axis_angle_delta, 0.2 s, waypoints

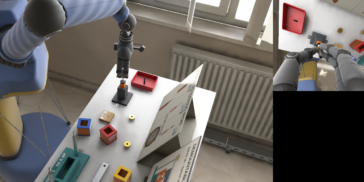R 560 -300 166, -4 -5 -100, -25 -97 5, 7, tips 0 -15 176, 15 13 177, -15 16 178. Camera 409 -1487 1182, 13 71 -69, 99 -13 5

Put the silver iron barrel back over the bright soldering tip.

position: 0.1 0.0 -0.5; gripper: 0.0; thumb: 0.0 1.3 -0.5; index: 0.0 -0.9 -0.4; middle: 0.0 -1.2 -0.4
